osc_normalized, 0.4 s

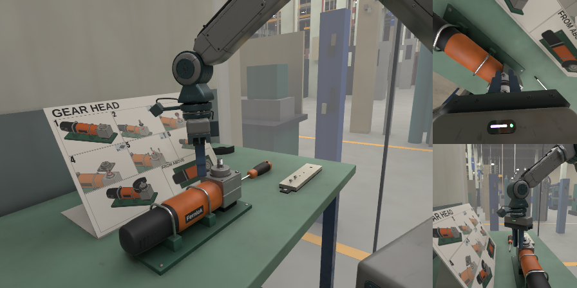R 508 280 104, -3 1 -100, 91 -41 -3, 16. Base. Camera -11 522 313, 85 -46 -25, -49 -87 -6

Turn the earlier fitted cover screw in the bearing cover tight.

[-0.084, 0.042, -0.001, -0.006, 0.000, 0.019, 0.78, 0.003, 0.000, -0.005]
